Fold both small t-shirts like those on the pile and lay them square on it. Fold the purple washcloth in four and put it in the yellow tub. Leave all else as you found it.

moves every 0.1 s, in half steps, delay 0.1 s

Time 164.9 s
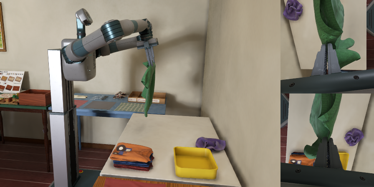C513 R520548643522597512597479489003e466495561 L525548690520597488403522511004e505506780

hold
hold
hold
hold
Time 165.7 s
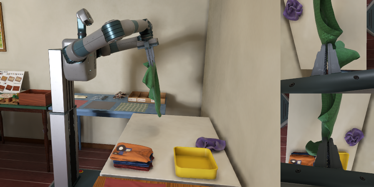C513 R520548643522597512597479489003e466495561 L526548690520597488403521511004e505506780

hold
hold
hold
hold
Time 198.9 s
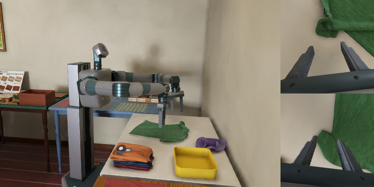C513 R541652640499600500536501593053e474577589 L581652720512599488407507465071e539594807

R521514546 L518510487503460507500
R523516546500496500491 L518512487501458506494
R523518548 L516514486501456506500
R524520550500496500491 L516514486501456506494
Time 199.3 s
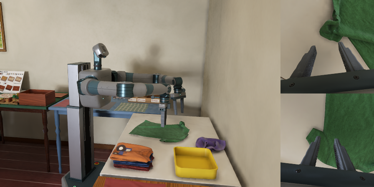C513 R545655648500600500534500594035e480578594 L584654718509599492417504444059e541594800

R525522547 L514514486503456507500e508500453
R523524544500496498492e532514540 L514516486503456507494
R522526542 L512516486503458507500
R520528540500496498492 L510518487503458507494
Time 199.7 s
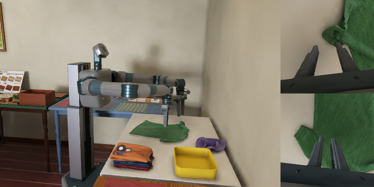C513 R550659656499600500532501595018e486581601 L587657716507600496435501424047e542595793

R519530535 L506520489501460506500
R517530531500496500497 L506520491501462506496
R514530527 L503518492501466504500
R508532524500498500495 L501516494503468505497
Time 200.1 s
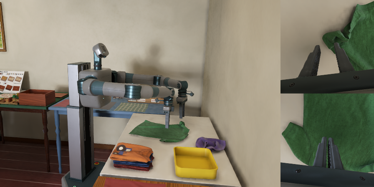C513 R553664662500600500530501595005e490583607 L589661714503600498455500411037e542596788

R505530517 L499516496501472504500
R502526511500498498500 L499514496501476504500
R499518506 L498508498
hold
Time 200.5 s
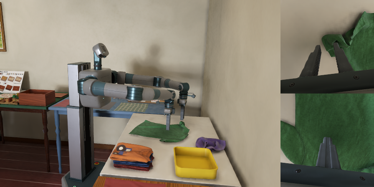C513 R555670666500600500529501596000e493587610 L589664713500600500472500404034e542598784

hold
hold
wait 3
R500496498
hold
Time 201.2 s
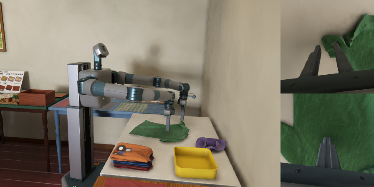C513 R555671666500600500529500596000e493588610 L590665712500600500474500403034e542598784

hold
R498498500
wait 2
R498510500 L498514500
R498522500 L500530498
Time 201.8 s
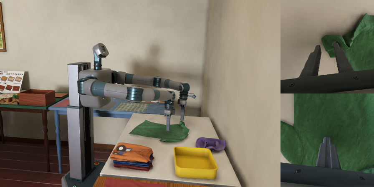C513 R555671666500600500529500596000e493588610 L590665712500600500474500403034e542598784

R498530500 L501542496
R498528500 L503542496500500500497
R498522500 L503542496
R496518501 L501542496
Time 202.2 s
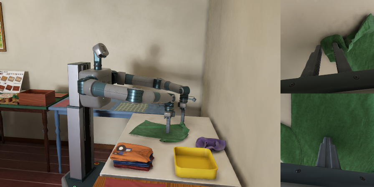C513 R555676666500600500529500596000e493590610 L590672712499600500474500403031e542602783

R498512502 L501538496
L500528498
R498502500 L500514500
hold
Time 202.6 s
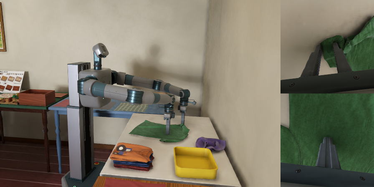C513 R555678666500600500529500596000e493592611 L591677711499600500474500403031e541605781

hold
L500508502502498498493
hold
hold
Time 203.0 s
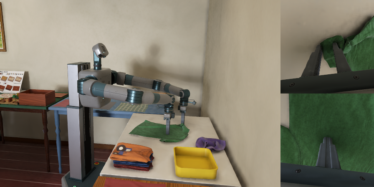C513 R555678666500600500529500596000e493592611 L591677711500600499475499403025e541606781

hold
L499508504500500500496
hold
L499508504502500498493
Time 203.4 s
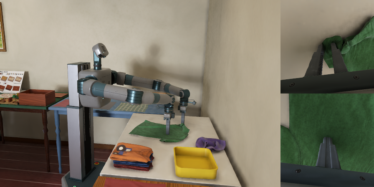C513 R555678666500600500529500596000e493592611 L591677711500600499475499403021e541606781

L499506504502500498500
L499506504502500498495
hold
L499508504502500500497
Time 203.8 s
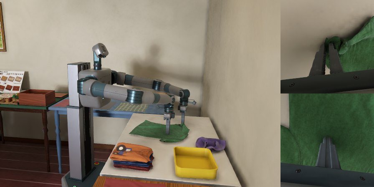C513 R555678666500600500529500596000e493592611 L591677711500600499475499403010e541606781

hold
hold
hold
L497506506
hold
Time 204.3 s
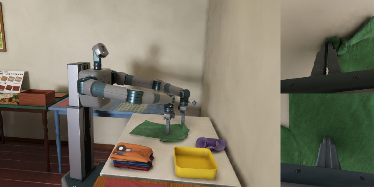C513 R555678666500600500529500596000e493592611 L591677711499600499475499403006e541606781

hold
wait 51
L498498510
L497490516502498498500
L496482524
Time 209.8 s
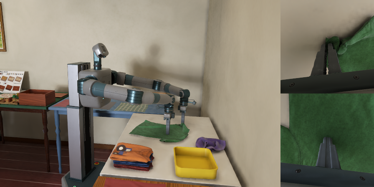C513 R555678666500600500529500596000e493592611 L591677711500600499475499403005e541606781

L493476531
L490476537500496500500e500484536
L489478543
L489484547500496500500
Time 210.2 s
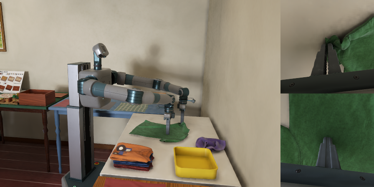C513 R555678666500600500529500596000e493592611 L590674716500600500476500403005e541604787

L486488548
L489494547500496502500
L489496543
L492498539
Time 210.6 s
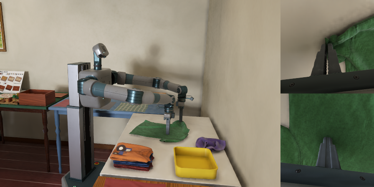C513 R555678666500600500529500596000e493592611 L588672724501600500478500402005e541603795

L493498531502498500500
L497498522
hold
hold
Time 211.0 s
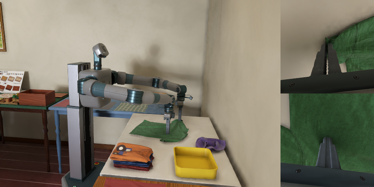C513 R555678666500600500529500596000e493592610 L587672730500600500480500402005e540603801

hold
hold
L495500495500502500500
R498498500500500500510 L491502491500504500500
R493478503500500500506 L488504488500506500500
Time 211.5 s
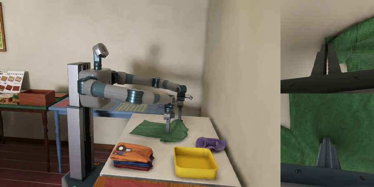C513 R555678666500600500529500596000e493592611 L587672730500600500479500402005e540603801

R488452510500500500508 L486504488
R474430522 L486504486500506500500
R460424534500500500505 L486502488
R444430548e498456500 L489500490500504500500
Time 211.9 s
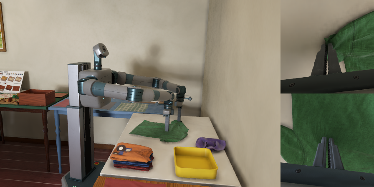C513 R553670668500600500529500596011e492588610 L585673728500600500476500403005e540604800

R434436558502502500504e501454506
R424444569e503460509
R417452576500502502504
R412460583500500502500
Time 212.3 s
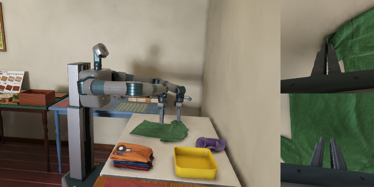C513 R542659678501600500529500596019e492580610 L584673727499600500475500403005e540604799

R411468587500500502505
R413476589
R413482589502500500504
R417488588
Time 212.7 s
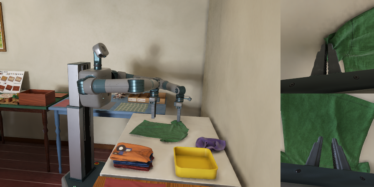C513 R527654693500600499530500596028e494575615 L584673727499600500475500403005e540604799

R421492587502502500503e525488559
R430496584
R436500581500500502503
R445506576500500502500
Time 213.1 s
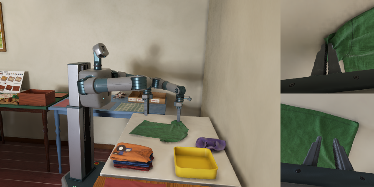C513 R514653708501600500530500595034e499573625 L584673727499600500475500403005e540604799

R455510568
R471508544
hold
hold
